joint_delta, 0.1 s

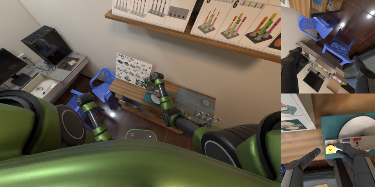R joints -15 19 71 33 -70 118, 583 -38 136, -2 -4 -100, -33 -94 5, 39, tips 0 -28 145, 12 27 147, -12 28 147. L joints 35 -18 124 -26 -106 -32, 326 462 224, 42 39 -82, -90 5 -44, 126, tips 0 75 145, 12 -74 147, -12 -74 147. Torso joints 825. Base. Camera 94 6 989, 44 4 -90, 8 -100 0

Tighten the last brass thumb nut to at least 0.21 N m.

R512569402553322200499t500501500i500499500m500500500 Li500500500m500500500 B500500500
